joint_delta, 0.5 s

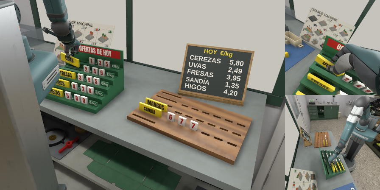R joints 0 48 114 -25 32, 630 30 170, 18 32 -93, 91 -42 3, 0, tips 16 36 124, 16 56 125, 6 45 66. Torso joints 844. Base. Camera -441 -326 567, 87 -1 -49, 0 -100 2

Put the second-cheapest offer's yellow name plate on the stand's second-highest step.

R504525469527484500t500506498i500494498m500499500 B500500500
